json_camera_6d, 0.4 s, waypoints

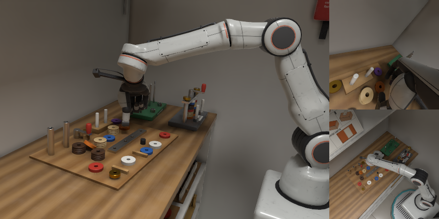R -144 47 1042, -9 94 32, -7 -32 94, 30, tips 23 31 156, 23 102 157, 9 62 105, -14 57 94, -31 56 84. Base. Camera 1276, 9 -95 -31
{"arm": {"position": [-0.144, 0.047, 1.042], "rotation": [-0.993, -0.066, -0.094, -0.068, -0.324, 0.944], "gripper": 0.030, "thumb": [0.023, 0.031, 0.156], "index": [0.023, 0.102, 0.157], "middle": [0.009, 0.062, 0.105], "ring": [-0.014, 0.057, 0.094], "little": [-0.031, 0.056, 0.084]}, "base": [0.000, 0.000, 0.000]}

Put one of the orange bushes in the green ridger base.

{"arm": {"position": [-0.150, 0.075, 1.051], "rotation": [-0.994, -0.065, -0.094, -0.068, -0.323, 0.944], "gripper": 0.030, "thumb": [0.023, 0.032, 0.156], "index": [0.023, 0.102, 0.157], "middle": [0.009, 0.062, 0.105], "ring": [-0.014, 0.057, 0.094], "little": [-0.030, 0.056, 0.085]}, "base": [0.000, 0.000, 0.000]}
